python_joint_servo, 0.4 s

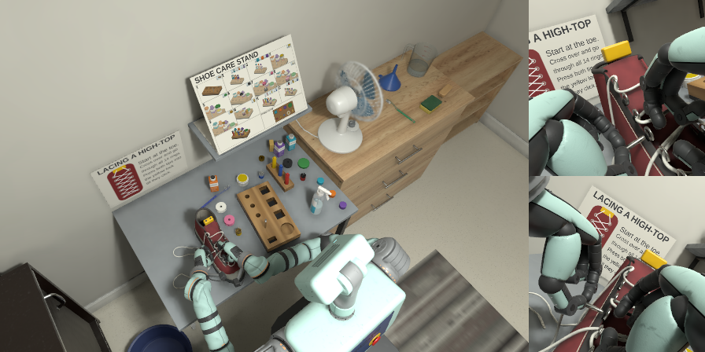R joints 47 8 -59 102 5 -97 111, 510 97 109, 49 26 -84, 87 -8 48, 6, tips 15 26 90, 15 53 91, 5 36 62. L joints 19 13 -1 114 59 -73 33, 535 129 102, 20 -56 -80, -94 12 -32, 0, tips 15 -31 91, 16 -44 92, 6 -37 55. Torso joints 233. Base. Camera -18 365 1505, 42 -36 -83, -62 -78 3
right.servo_j([0.828, 0.146, -1.032, 1.779, 0.092, -1.685, 1.945])
right.gripper.move(0.006)
right.move_thumb(0.015, 0.026, 0.090)
right.move_index(0.015, 0.053, 0.091)
right.move_middle(0.005, 0.036, 0.062)
left.servo_j([0.325, 0.225, -0.024, 1.982, 1.025, -1.279, 0.573])
left.gripper.move(0.000)
left.move_thumb(0.015, -0.031, 0.091)
left.move_index(0.016, -0.044, 0.092)
left.move_middle(0.006, -0.037, 0.055)
torso.move(0.233)
base.move(0.000, 0.000, 0.000)

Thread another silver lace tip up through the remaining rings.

right.servo_j([0.847, 0.154, -1.018, 1.744, 0.100, -1.648, 1.936])
right.gripper.move(0.007)
right.move_index(0.014, 0.053, 0.091)
left.move_thumb(0.015, -0.036, 0.089)
left.move_index(0.017, -0.040, 0.090)
